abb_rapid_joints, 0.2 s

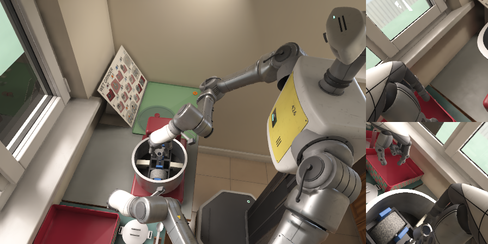R joints 38 24 -62 122 13 -92 61, 527 12 252, 0 0 -100, 95 32 0, 10, tips 16 33 134, 16 69 135, 7 49 68, -11 46 60. L joints 28 54 -54 111 18 -48 52, 631 226 201, 16 -6 -99, -93 34 -17, 19, tips 15 -26 134, 16 -76 135, 7 -46 80, -11 -44 71. Torso joints 900. Base. Camera 433 550 1101, 2 -65 -76, -99 -12 8
T_ROB_R: MoveAbsJ [37.5,24.1,-61.5,121.8,13.1,-92.3,61.1], vmax, fine, tool0;
T_ROB_R: g_MoveTo 9.5;
T_ROB_R: Set_thumb [15.7,32.9,134.1];
T_ROB_R: Set_index [16.3,68.6,135.3];
T_ROB_R: Set_middle [7.2,48.7,67.9];
T_ROB_R: Set_ring [-11.3,46.4,60.1];
T_ROB_L: MoveAbsJ [28.1,53.6,-53.7,111.4,18.3,-47.7,51.7], vmax, fine, tool0;
T_ROB_L: g_MoveTo 19.3;
T_ROB_L: Set_thumb [14.5,-25.8,133.9];
T_ROB_L: Set_index [16.5,-76.2,135.5];
T_ROB_L: Set_middle [7.2,-46.4,79.5];
T_ROB_L: Set_ring [-10.8,-43.5,71.2];
Set_torso [899.7];
Set_base [0.0,0.0,0.0];

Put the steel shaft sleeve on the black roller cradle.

T_ROB_R: MoveAbsJ [36.9,24.3,-61.8,121.2,12.4,-91.1,61.0], vmax, fine, tool0;
T_ROB_R: g_MoveTo 0.0;
T_ROB_R: Set_thumb [16.7,49.9,129.1];
T_ROB_R: Set_index [19.1,51.4,129.9];
T_ROB_R: Set_ring [-11.3,46.2,59.8];
T_ROB_L: MoveAbsJ [28.1,53.6,-53.7,111.3,18.3,-47.6,51.7], vmax, fine, tool0;
T_ROB_L: g_MoveTo 19.6;
T_ROB_L: Set_thumb [14.6,-24.9,134.6];
T_ROB_L: Set_index [16.4,-76.5,135.5];
T_ROB_L: Set_middle [7.1,-46.5,79.7];
T_ROB_L: Set_ring [-10.8,-43.9,71.5];
Set_base [0.1,0.1,0.0];
